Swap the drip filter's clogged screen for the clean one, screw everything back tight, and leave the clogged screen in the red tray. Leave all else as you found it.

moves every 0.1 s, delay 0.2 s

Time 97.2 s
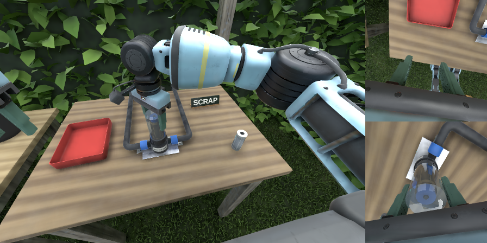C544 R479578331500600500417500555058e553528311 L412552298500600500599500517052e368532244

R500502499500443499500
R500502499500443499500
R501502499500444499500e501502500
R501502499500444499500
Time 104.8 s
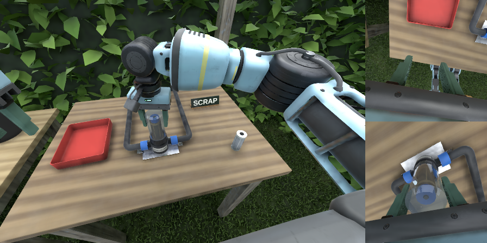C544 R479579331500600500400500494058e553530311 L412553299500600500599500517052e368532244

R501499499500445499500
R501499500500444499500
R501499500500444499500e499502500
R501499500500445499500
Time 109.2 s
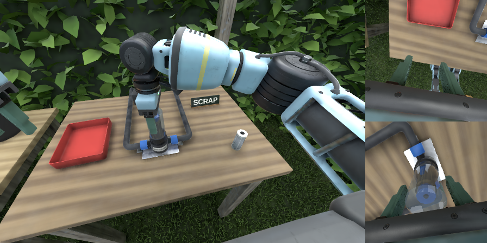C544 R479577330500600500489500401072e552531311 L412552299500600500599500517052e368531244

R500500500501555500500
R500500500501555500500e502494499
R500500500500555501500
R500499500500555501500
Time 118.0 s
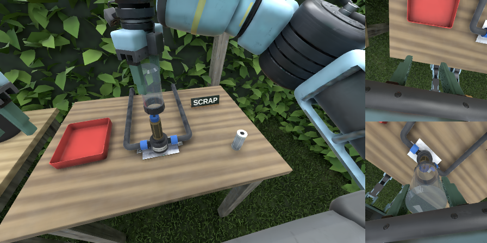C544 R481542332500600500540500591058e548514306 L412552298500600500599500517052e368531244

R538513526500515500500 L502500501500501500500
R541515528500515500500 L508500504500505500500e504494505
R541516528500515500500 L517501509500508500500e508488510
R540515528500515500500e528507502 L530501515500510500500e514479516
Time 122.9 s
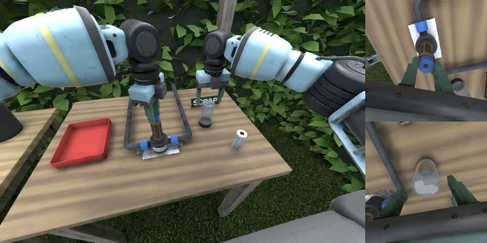C544 R529578364500600500599500517079e583535310 L479571330500600500517500599029e419519281

R516484480 L501500501501445500500
R525495470e540498488 L501500501501445500500
R531501463500500501496e547501484 L501500501501445501500
R533503459e547504479 L501500501501445501500
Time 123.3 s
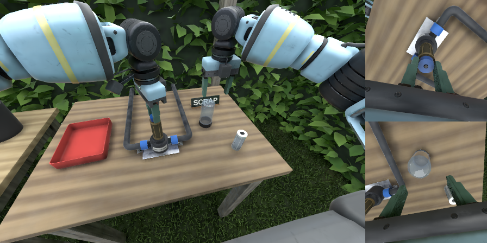C544 R534567357501600500599499517076e588529308 L479571330500600500439500579029e420515280

R533504458499500500500e544505477 L501500502500445501500
R531505460e540505476 L501500502500445501500e506489496
R528509465499500500495e535507477 L501500502501445501500
R520519475e526510482 L501500502501445501500
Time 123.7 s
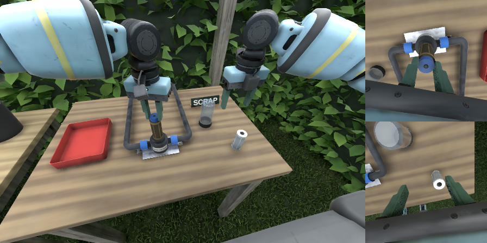C544 R548568339500600501599500517072e608530299 L479571330501600499400501508029e421511279

R512530486e516511488 L500500502501445501500
R505529494e507510495 L500500501500445501500
R501522499 L500500501500444501500
R500513500 L500500501500445501500
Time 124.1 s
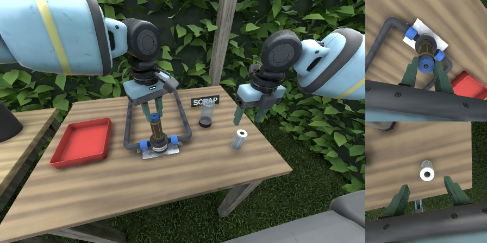C544 R555577330500600500599500517067e620534291 L479571330501600500427501431029e423506277

L500500501500445501500e511488496
L500500501500445501500
L500500501500449501500e511488495
L500500501500468501500
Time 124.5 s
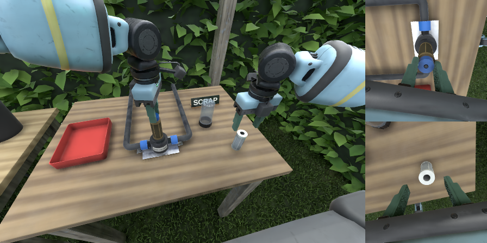C544 R555582329500600500599500517067e621536290 L479570330501600500503500400029e426501275

hold
L500500501500498500500
hold
L500500501500500500513
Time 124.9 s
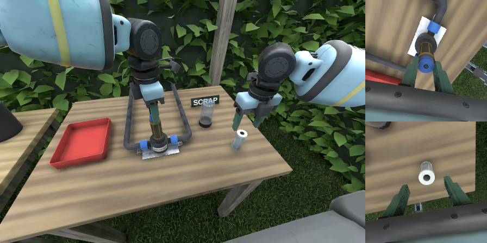C544 R555582329500600500599500517067e621536290 L479570330500600500540500409029e429498274

hold
hold
hold
L500500499500504500500
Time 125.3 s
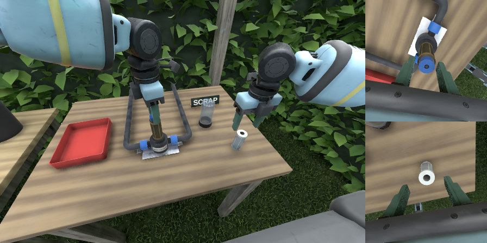C544 R555582329500600500599500517067e621536290 L479570331500600500541500409042e429498274

L500500499500524500500
L500500500500544500500e492509504
L500500501500553500500
L500500500500555500500e493511505
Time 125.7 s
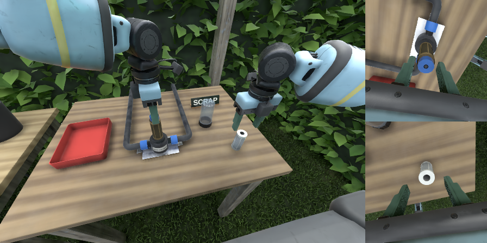C544 R555582329500600500599500517067e621536290 L479570330500600500517500401042e428499274

L500501500500555499500
R500500500 L500500500499555499500e493511504
L499500500499555500500
L500500500500555500500e495509503
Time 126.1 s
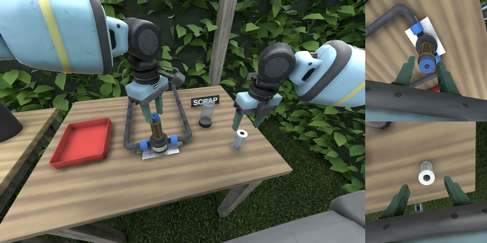C544 R555582329500600500599500517067e621536290 L479570330500600500439500421042e424505277

L500501500500555500500
L500500500500555500500
L500500500500555500500e497509503
L500500500499555500500
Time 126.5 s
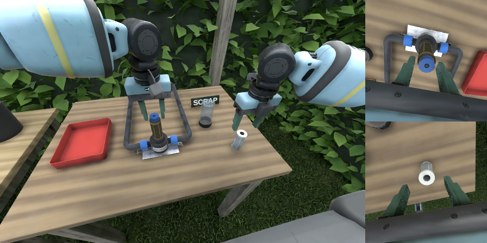C544 R555582329500600500599500517067e621536290 L479571330500600500400500503042e421511279

L500500500499555499500e498508503
L500500500500554499500
L500500500500555500500
L500501500500555500500e498508502
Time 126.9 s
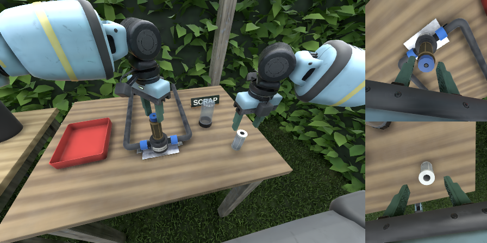C544 R555582329500600500599500517067e620536290 L479570330500600500427500569042e421513280

L500500500500555500500
L500500500500555500500e498506501
L500500500500555500500
L500500500500555500500e498506501
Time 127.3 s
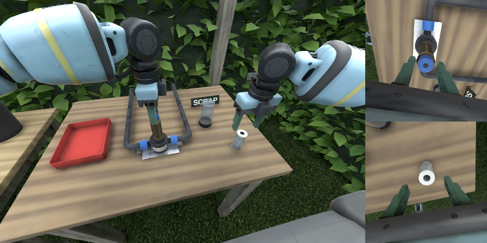C544 R555582329500600500599500517067e621536290 L479570330500600500502500600042e420517281

L500500500499555500500
L500500500499555500500e500507502
L501500500500555499500
L500500500500555499500e499504501
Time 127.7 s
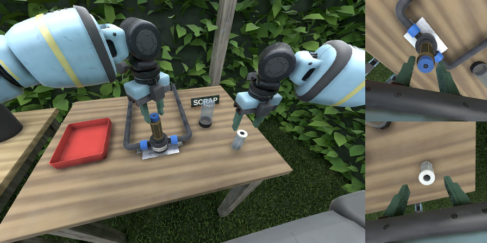C544 R555582329500600500599500517067e621536290 L479570330500600500576500565042e419520282

L500501500500555500500
L500500500500555500500
L500500500500555500500e499506501
L500500501500551500500
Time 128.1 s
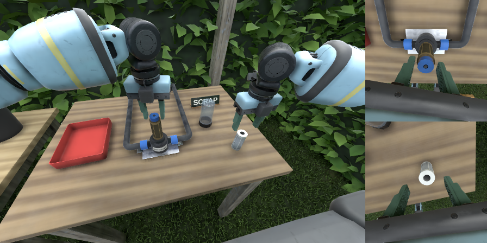C544 R555582329500600500599500517067e621536290 L479570330500600500599500488042e419523282

L500500500500532500500
hold
hold
L500500500500500500460
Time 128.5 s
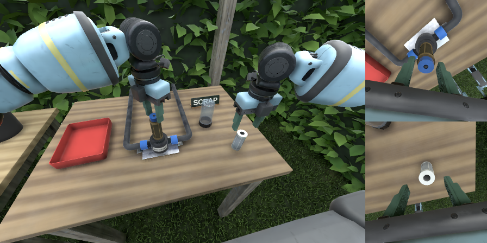C544 R555582329500600500599500517067e621536290 L479570330500600500575500434042e419525283

L500500500500500500460
L500500500500500500464
hold
L500500500500496500500e500496499
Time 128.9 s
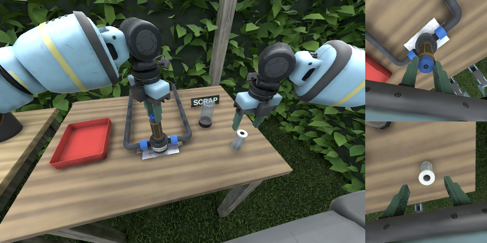C544 R555582329500600500599500517067e621536290 L479570330500600500575500434028e419525283

L500500500500476500500e501493499
L500500500500456500500
L500500500500447500500
L500500500500445500500e501494499
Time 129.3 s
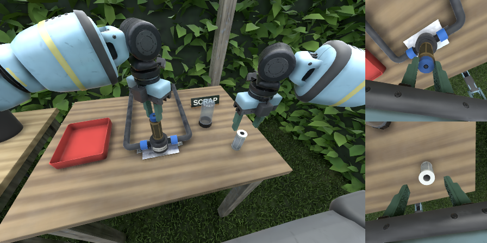C544 R555582329500600500599500517067e621536290 L479571330500600500589500454028e419524282

L501500500500445500500
L501500500500445500500
L501500500500445500500e501492498
L501500500500445501500
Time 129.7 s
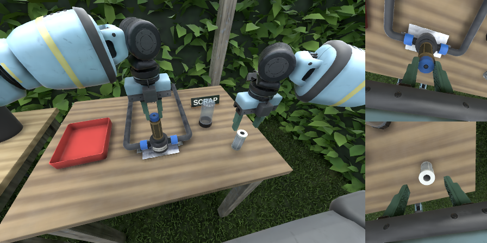C544 R555582329500600500599500517067e621536290 L479570330500600500594500535028e419522282

L501500500500445501500
L501500500500445501500e503493499
L502500500500445501500
L502500501500445501500e503493498
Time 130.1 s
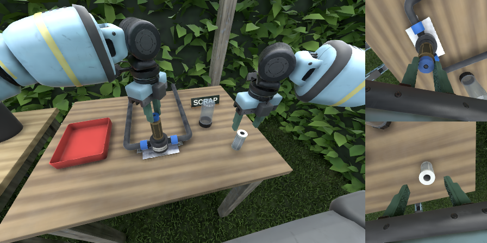C544 R555582329500600500599500517067e621536290 L479570330500600500527500596028e419518281

L502500501500445500500
L502500501501445500500e503491498
L501500501501445500500
L501500501501445500500e504490498
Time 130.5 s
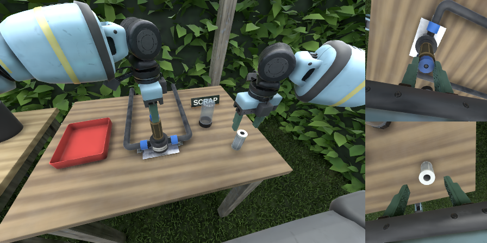C544 R555582329500600500599500517067e621536291 L479570330500600500456500590027e420516281

L501500501501445500500
L501500501501445500500e504489497
L501500501501445501500
L501500501501445501500
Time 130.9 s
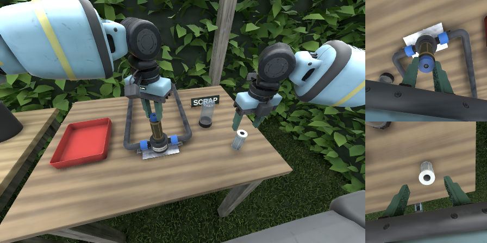C544 R555582329500600500599500517067e621536291 L479570330500600500404501528027e421512279

L501500501501445501500e506489497
L501500501500445501500
L501500501500445501500e508488496
L501500501500445501500
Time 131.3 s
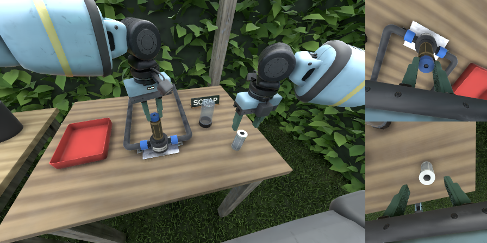C544 R555582329500600500599500517067e621536291 L479570330501600500415501448027e422508278

L501500501500445502500e509488495
L501500501500445502500
L501500501500445501500e511487495
L501500501500449501500
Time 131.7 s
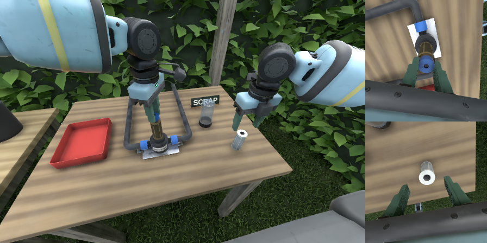C544 R555582329500600500599500517067e621536291 L479570330500600500492500400027e426502276

L501500501500468501500
hold
L501500501500498500500
hold
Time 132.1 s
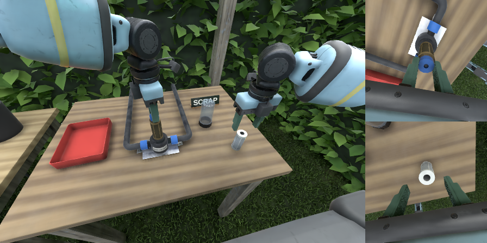C544 R555582329500600500599500517067e621536291 L479570330500600500540500408027e428499274

hold
L501500501500501500515
hold
hold
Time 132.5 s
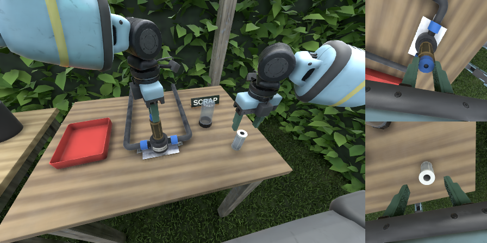C544 R555582329500600500599500517067e621536291 L479570330500600501541501409027e428499274

hold
L499500500499504500500
L500500500499523500500
L500500500500544500500e493508503
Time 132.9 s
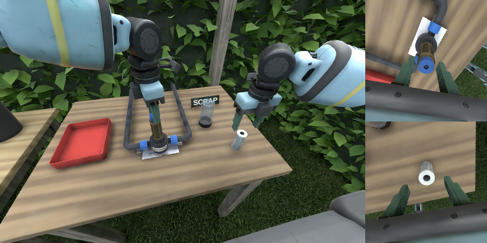C544 R555582329500600500599500517067e621536290 L479570330500600500540500408042e429499274

L500500500500553499500
L500500499500555499500e492510504
L499500500500555500500
L500500500500555500500
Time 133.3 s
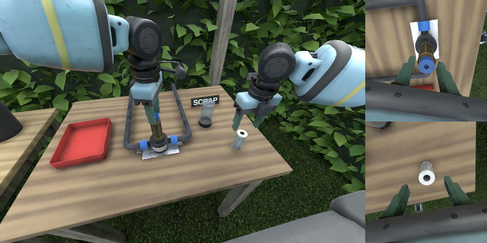C544 R555582329500600500599500517067e621536290 L479570330500600500477500403042e426502276

L500500500500555500500e495511505
L500500500500555500500
L500500500499555500500e497509503
L500501500499555500500
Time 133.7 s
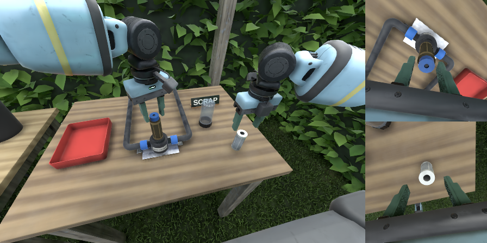C544 R555582329500600500599500517067e621536290 L479570330500600501408500462042e422508278

L501500500500555499500e496509503
L500500500500555499500
L500500500500555500500e498508503
L500501500500555500500
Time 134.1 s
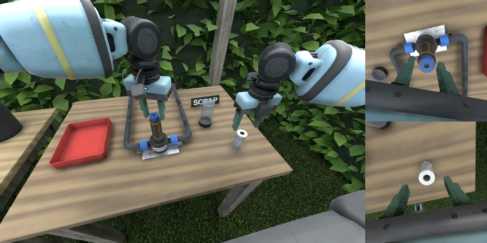C544 R555582329500600500599500517067e621536290 L479570330500600500410500543042e421513279

L500500501500555500500e500507503
L499500500499555500500
L500499500500554500500
L500500500500554500500e498506501
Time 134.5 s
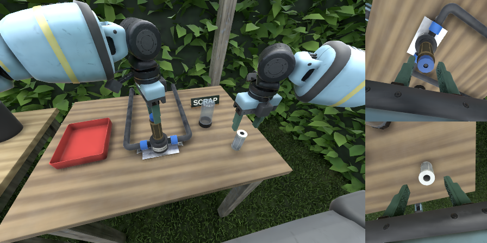C544 R555582329500600500599500517067e621536290 L479570330500600500462500592042e420515280

L500501500500555500500
L500500500500555500500e500505502
L500500500499555500500
L501500500499555500500
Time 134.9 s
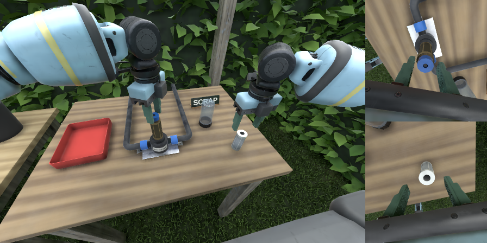C544 R555582329500600500599500517067e621536290 L479570330500600500542500591042e419519281

L500501500500555499500e498506501
L500500500500555499500
L500499500500555500500e500504501
L500500500500555500500
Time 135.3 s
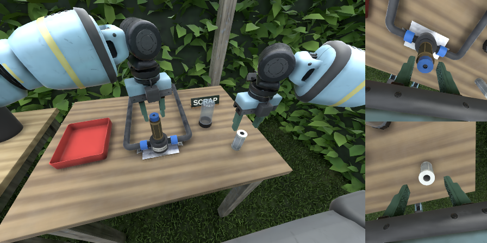C544 R555582329500600500599500517067e621536290 L479570330500600500595500530042e419522282

L500500500500555500500e500504501
L500501500500552500500
L501500500500532500500
L500499500500511500500
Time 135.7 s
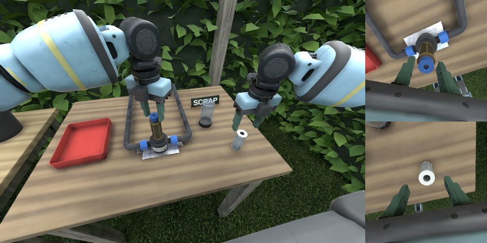C544 R555582329500600500599500517067e621536290 L479570330500600500586500450042e419524282

hold
L500500500500500500460
L500500500500500500460
L500500500500500500465
